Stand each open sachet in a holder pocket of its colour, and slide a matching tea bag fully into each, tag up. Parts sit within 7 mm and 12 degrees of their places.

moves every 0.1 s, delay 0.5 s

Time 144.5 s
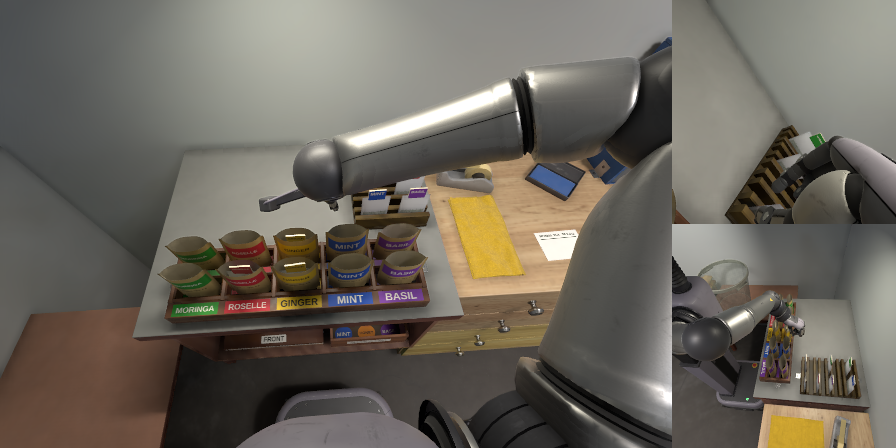C557 R499610335514599499500501600008t512525605i513554605m505537562r492534556e558534292 E496557

R541499564501500504500e501522509
R540499562501500504500e495523513
R537502558501500503500e490526515
R532506551501499503500
R522512536
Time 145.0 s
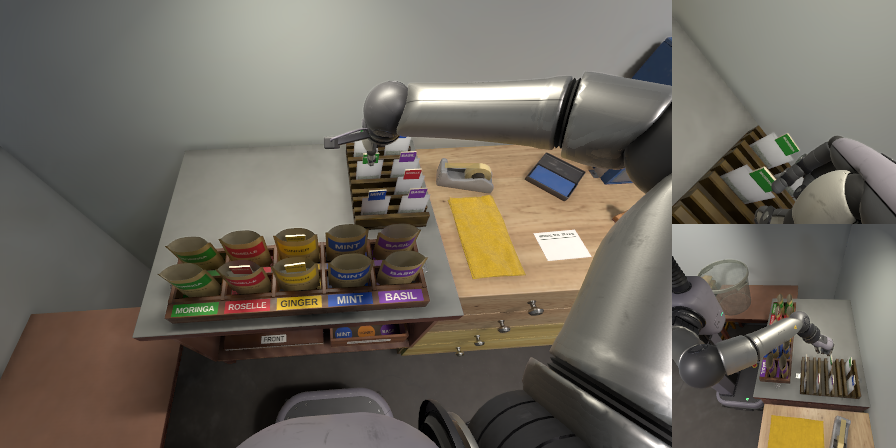C557 R517610362506600499498501600007t512525605i513554606m505537562r492534556e570542292 E496557

R513515522
R505512510
hold
hold
hold
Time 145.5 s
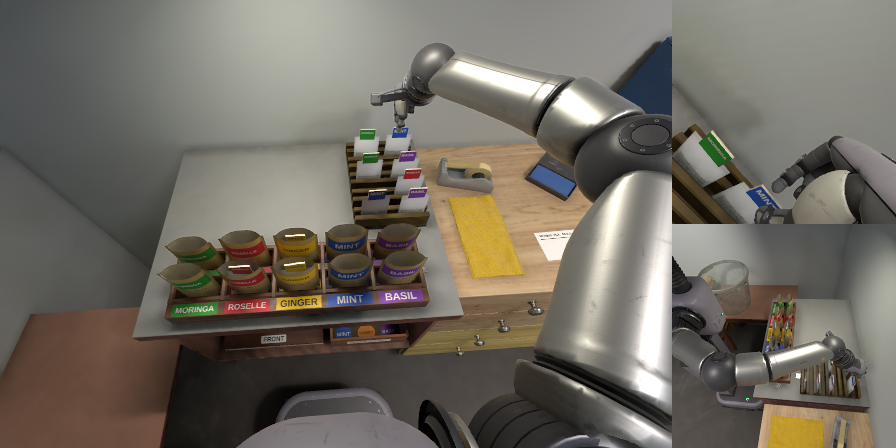C557 R533611388500600500497500600007t512525605i513554606m505537562r492534556e567552297 E496557

hold
hold
R499498498
hold
R499498498
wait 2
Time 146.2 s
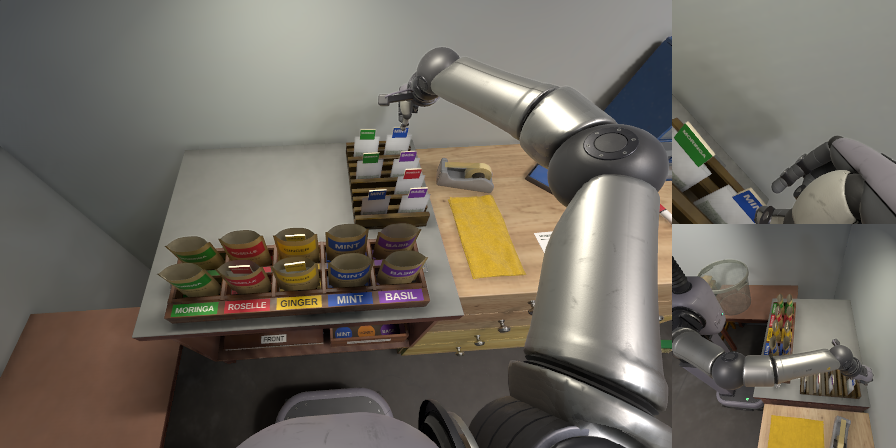C557 R536615392500600500497500600007t512525605i513554606m505537562r492534556e565557300 E496557

R499508499t500505500i500494500
R499516499500501500500
R499516499t500505500i501494500
Rt500505500i501494500
R499501499t500505500i501494500
R499496498t500505500i501494499
R499486498t500505500i501493498
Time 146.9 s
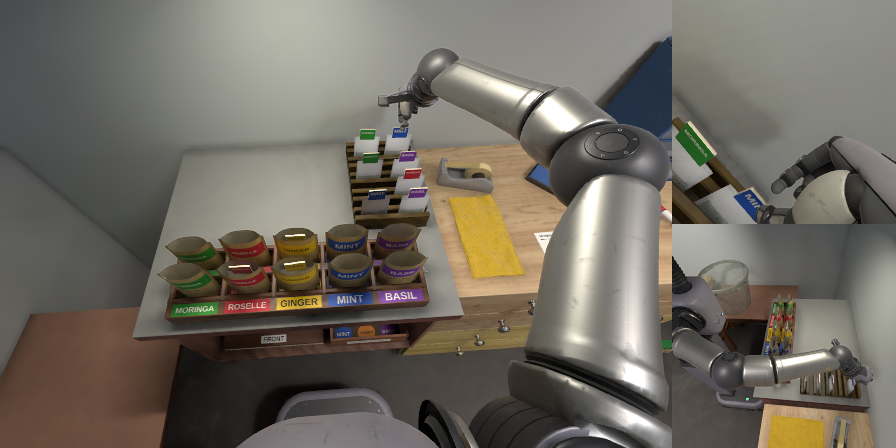C557 R536617392500600500497500600004t512527605i513552606m505537562r492534556e565557300 E496557

R499473499t500507499i501493498
R499456499t500506499i500495499
R499442499t501510497i501491497m500500499r500500499e500481495
R499431499t501511496i502489496m500500497r500500497e497478495
R498427496e496476494
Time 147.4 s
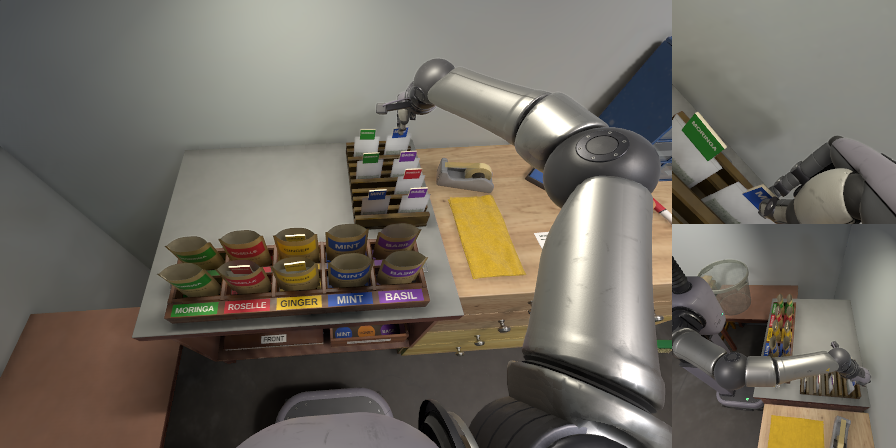C557 R536619392500600500498500600000t513532605i514545606m505537562r492534556e564559300 E496557

R492436481500500501500m500500497e506472487
R484451463499500503500m500500497r500500498e519472478
R478471444499501506500r500500498e533476470
R474486433499501508500m500500497r500500498e538482466
R471496428499501509500r500500498e538488465
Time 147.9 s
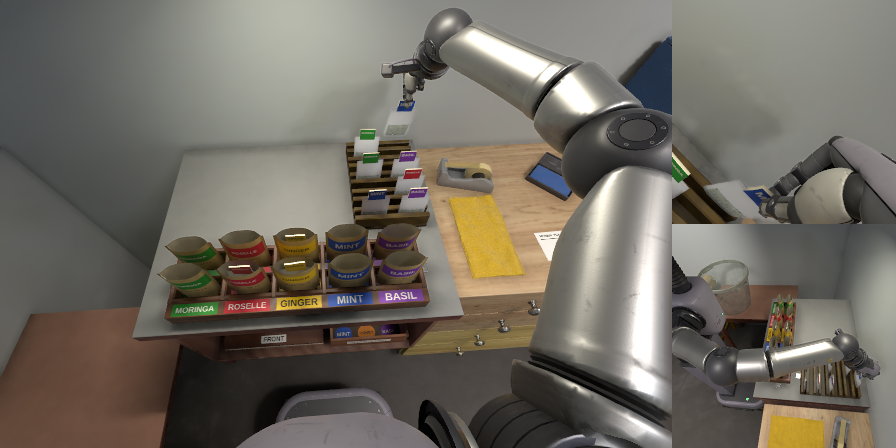C557 R536598392500600500498500600000t512533605i514544606m505537560r492534554e564552298 E496557

R470500426499501510500m500500498r500501498e534493467
R469501426498501510500m500500498e530497469
R470501425498501510500e527499471
R470501425498501510500r500501499e523500473
R470501426499501509500e519500476
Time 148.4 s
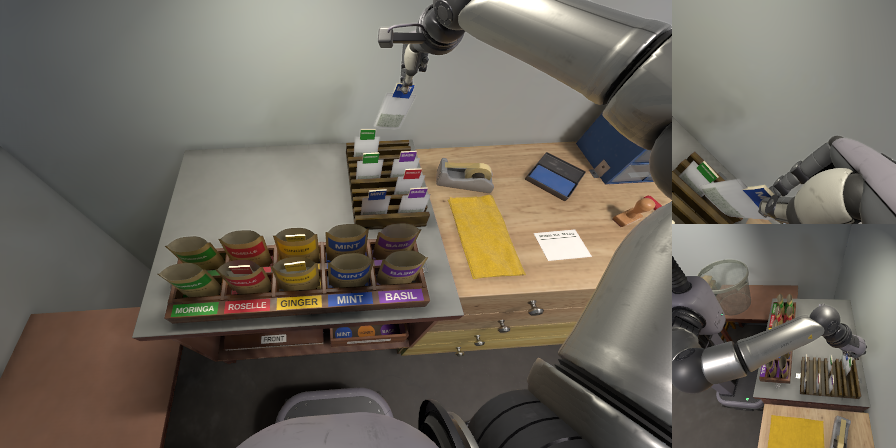C557 R528582373493600500499500600000t513533605i515544606m505537556r492534551e573541289 E496557

R471503431499501508500e513500481
R474505439499501506500e508499487
R481511456
R487515472
R493513487
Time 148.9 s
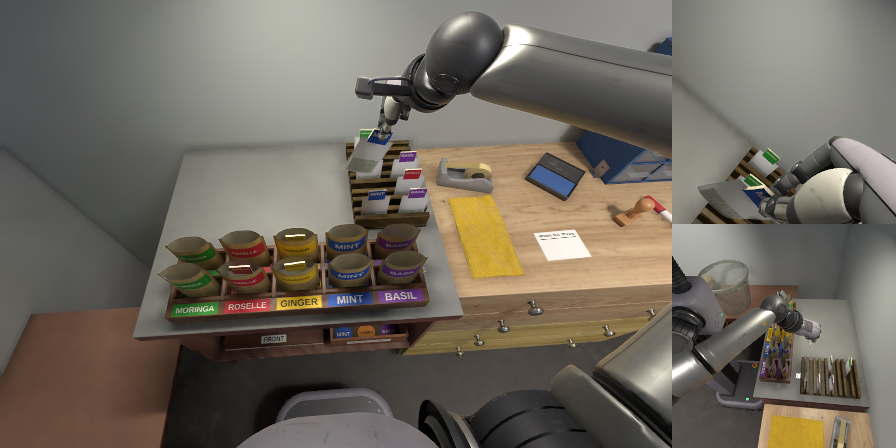C557 R515583342479598499500501600000t513533605i515544606m505537554r492535549e585539276 E496557

hold
hold
R499501499
hold
R499500500499500499500
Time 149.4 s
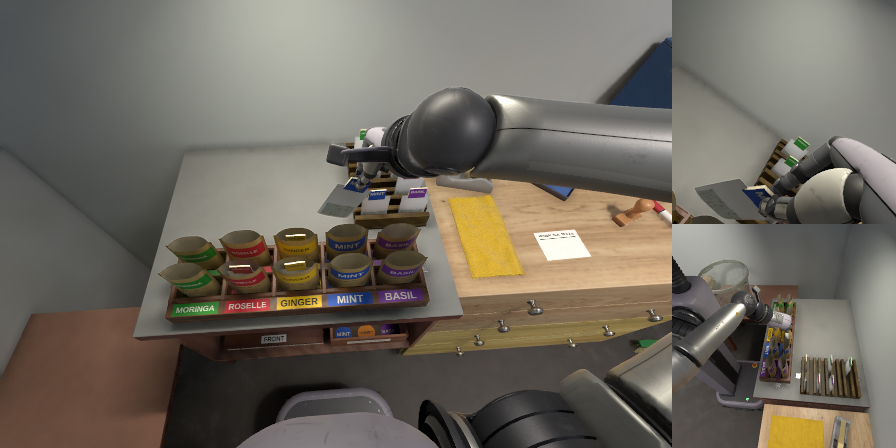C557 R507586322472596499501502600000t513533605i515544606m505537554r492535548e589539270 E496557

R498502500496500492500
R497505499493500485500
R498509499494500486500
R501512499
R506513500499500496500
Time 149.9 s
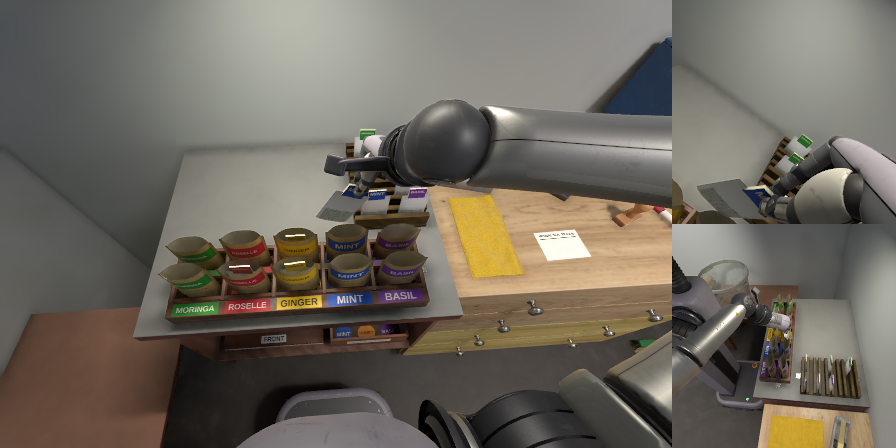C557 R506588321472596498501502600000t513533605i515544606m505537554r492535548e589539271 E496557

R508512500500500497500
R504511500500500495500
R499511500500500493500
R492516499501500490500
R487522499501501488500e470490521
